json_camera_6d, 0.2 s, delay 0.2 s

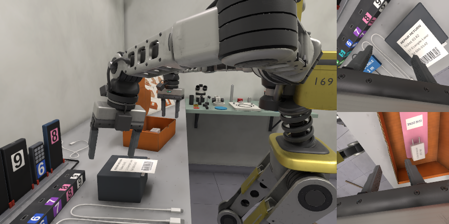R 8 11 980, -3 97 23, -94 -11 32, 51. L -136 99 528, -23 94 26, 87 8 49, 85. Base. Camera 354, 2 -97 -23
{"right": {"position": [0.008, 0.011, 0.980], "rotation": [-0.335, 0.204, -0.920, -0.942, -0.106, 0.319], "gripper": 0.051}, "left": {"position": [-0.136, 0.099, 0.528], "rotation": [-0.440, -0.341, 0.831, 0.867, 0.078, 0.492], "gripper": 0.085}, "base": [0.000, 0.000, 0.000]}

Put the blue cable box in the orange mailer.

{"right": {"position": [0.008, 0.012, 0.980], "rotation": [-0.334, 0.204, -0.920, -0.942, -0.101, 0.319], "gripper": 0.051}, "left": {"position": [-0.154, 0.134, 0.444], "rotation": [-0.126, -0.257, 0.958, 0.986, 0.072, 0.149], "gripper": 0.085}, "base": [0.000, 0.000, 0.000]}
